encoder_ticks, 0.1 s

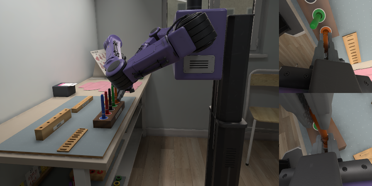R joints 97 63 45 119 -16 -13 -94, 423 -112 868, 22 79 -57, 96 -27 0, 14. L joints 59 -4 115 85 -69 -143 -172, 426 -103 944, 0 1 -100, 83 -55 -1, 11. Torso joints 776. Base. Camera 158 915 1183, 13 -96 -26, -99 -13 -3
3150,2765,2554,3401,1869,1901,976,14,2717,2003,3355,3013,1258,420,92,11,776,0,0,2048

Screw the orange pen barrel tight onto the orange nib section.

3149,2765,2556,3400,1870,1901,975,0,2712,2004,3359,3014,1253,423,87,26,776,0,0,2048
